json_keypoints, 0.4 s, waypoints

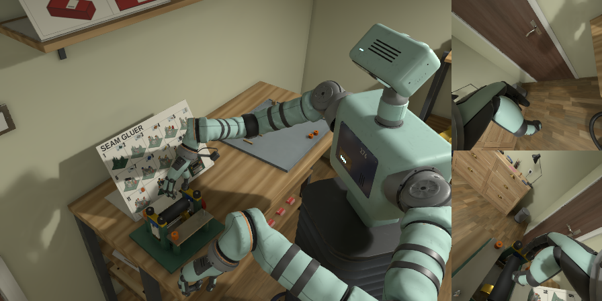R 556 -157 212, 1 1 -100, 88 48 1, 34, tips 13 16 105, 20 62 106, 6 63 105. L 558 233 292, 0 0 -100, -100 0 0, 20, tips 13 -16 104, 12 -62 105, 5 -36 62. Base. Camera 597 663 992, -18 -77 -61, -97 23 0
{"right": {"points": [555.0, -158.2, 332.1, 532.0, -169.8, 211.8, 579.4, -143.8, 212.4], "thumb": [12.6, 16.0, 104.6], "index": [19.9, 62.4, 105.6], "middle": [5.7, 62.9, 105.2]}, "left": {"points": [557.9, 232.9, 412.1, 537.6, 233.5, 292.1, 577.9, 233.5, 292.0], "thumb": [12.9, -16.4, 104.1], "index": [12.5, -62.2, 104.8], "middle": [5.2, -36.4, 61.9]}, "base": [0.0, 0.0, 0.000]}

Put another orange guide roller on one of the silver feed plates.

{"right": {"points": [493.5, -291.2, 328.0, 467.7, -298.7, 208.0, 518.9, -281.6, 208.0], "thumb": [13.2, 16.1, 104.5], "index": [19.9, 63.1, 104.9], "middle": [5.7, 62.9, 105.1]}, "left": {"points": [557.8, 232.5, 412.2, 537.5, 233.1, 292.2, 577.7, 233.1, 292.2], "thumb": [12.8, -16.5, 104.1], "index": [12.4, -62.0, 104.8], "middle": [5.2, -36.3, 61.8]}}
